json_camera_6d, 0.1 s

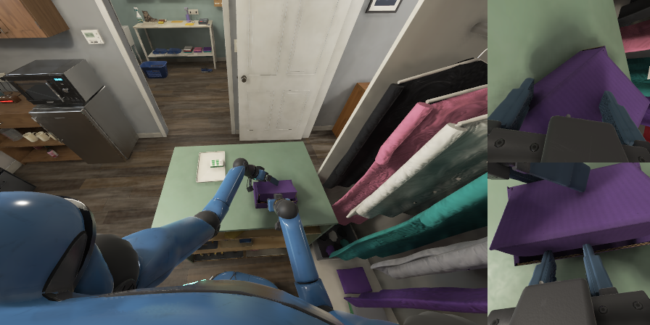R 152 196 821, -4 9 100, 100 -5 4, 40. L 143 106 908, 71 41 58, 62 4 -78, 92. Base. Camera 1738, 0 -64 -77
{"right": {"position": [0.152, 0.196, 0.821], "rotation": [-0.053, -0.995, 0.087, 0.998, -0.050, 0.040], "gripper": 0.040}, "left": {"position": [0.143, 0.106, 0.908], "rotation": [0.340, -0.912, 0.228, 0.620, 0.035, -0.784], "gripper": 0.092}, "base": [0.000, 0.000, 0.000]}

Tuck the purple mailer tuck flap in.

{"right": {"position": [0.152, 0.188, 0.825], "rotation": [-0.057, -0.971, 0.233, 0.998, -0.049, 0.041], "gripper": 0.040}, "left": {"position": [0.144, 0.109, 0.908], "rotation": [0.342, -0.910, 0.237, 0.619, 0.028, -0.785], "gripper": 0.092}, "base": [0.000, 0.000, 0.000]}
